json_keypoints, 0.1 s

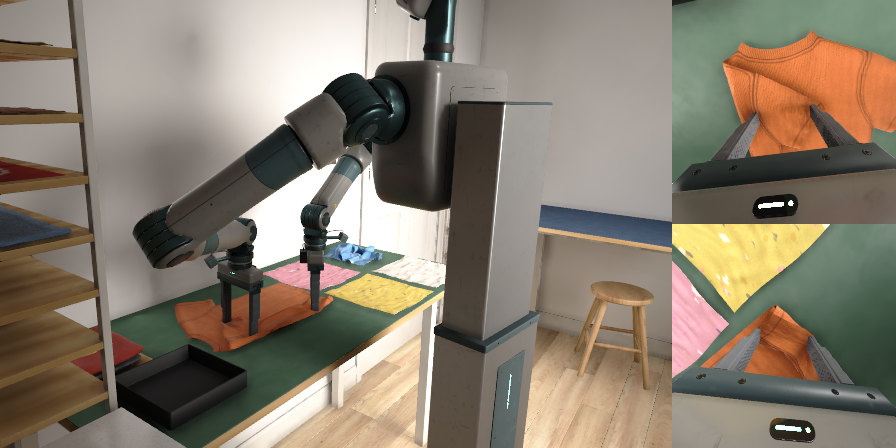R 462 -26 798, 3 -3 -100, -76 65 -4, 87. L 469 238 798, 4 0 -100, 99 11 4, 95. Base. Camera -621 980 1396, 68 -69 -24, -71 -71 2
{"right": {"points": [458.7, -22.9, 917.9, 502.2, -61.1, 800.1, 421.7, 8.6, 796.0]}, "left": {"points": [464.5, 238.5, 918.3, 526.2, 244.7, 800.6, 412.1, 232.2, 796.2]}, "base": [0.0, 0.0, 0.000]}

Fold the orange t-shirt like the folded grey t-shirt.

{"right": {"points": [466.6, -30.7, 917.1, 514.1, -73.3, 799.5, 425.2, 4.9, 794.9]}, "left": {"points": [475.4, 238.9, 918.3, 543.6, 246.4, 801.3, 417.8, 232.6, 795.6]}}
